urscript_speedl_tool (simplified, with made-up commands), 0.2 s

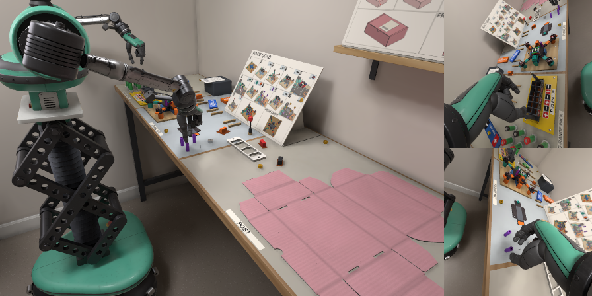R -124 433 907, 1 100 0, 1 0 100, 26, tips 15 26 124, 24 67 125, 6 67 126, -10 40 66, -21 39 60. L -434 309 1525, 0 100 0, -92 0 38, 21, tips 15 -22 125, 15 -72 126, 6 -43 74, -10 -40 66, -22 -39 60. Base. Camera 494, 0 47 88, 100 1 0

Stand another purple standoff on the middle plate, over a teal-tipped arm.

right: speedl(in_tool([0.006, -0.004, 0.059, 0.00, 0.00, 0.00]), a=5)
right: rq_move(185)
right: set_thumb([0.000, 0.000, 0.000])
right: set_index([0.000, 0.000, 0.000])
right: set_middle([0.000, 0.000, 0.000])
right: set_ring([0.000, 0.000, 0.000])
right: set_little([0.000, 0.000, 0.000])
left: speedl(in_tool([0.000, 0.000, 0.000, 0.00, 0.00, 0.00]), a=5)
left: rq_move(198)
left: set_thumb([0.000, 0.000, 0.000])
left: set_index([0.000, 0.000, 0.000])
left: set_middle([0.000, 0.000, 0.000])
left: set_ring([0.000, 0.000, 0.000])
left: set_little([0.000, 0.000, 0.000])
set_base([0.000, 0.000, 0.00])
